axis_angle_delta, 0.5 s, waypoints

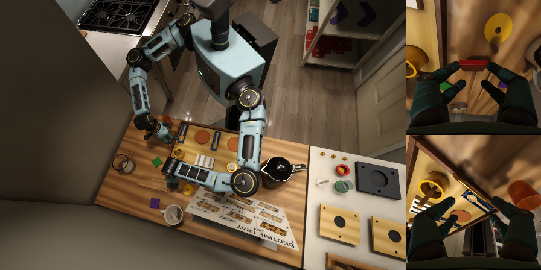R 384 12 109, -30 5 -95, -4 -100 -4, 61, tips 19 -39 131, 19 38 131, -19 39 131, -19 -39 131. L 475 225 82, 16 -9 -98, 54 84 2, 44, tips 19 30 131, 19 -30 131, -19 -22 130, -19 22 130. Base. Camera 361 493 1035, -13 -38 -92, -86 50 -9

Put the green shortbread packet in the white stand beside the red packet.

right position: 7.3 2.7 0.0; rotation: 0.15 0.31 -0.94 44.8; gripper: 6.1; thumb: 0.0 0.0 0.0; index: 0.0 0.0 0.0; middle: 0.0 0.0 0.0; ring: 0.0 0.0 0.0
left position: -14.8 0.5 1.0; rotation: 0.57 0.75 -0.34 28.6; gripper: 2.9; thumb: 0.0 -0.5 -0.1; index: 0.0 0.8 -0.2; middle: 0.0 0.0 0.0; ring: 0.0 0.0 0.0
base: 0.0 0.0 0.0
